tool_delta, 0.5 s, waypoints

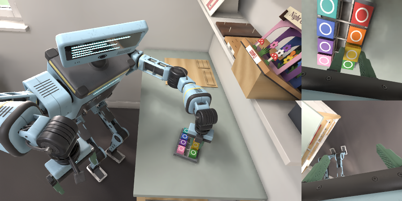R -197 585 259, 0 100 0, -63 0 -78, 110. L 267 797 517, 0 100 -1, 93 -1 -36, 33. Base. Camera 856, 4 70 72, 100 -5 0

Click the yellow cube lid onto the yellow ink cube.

R500500500 L500501525500501500467 B500500500
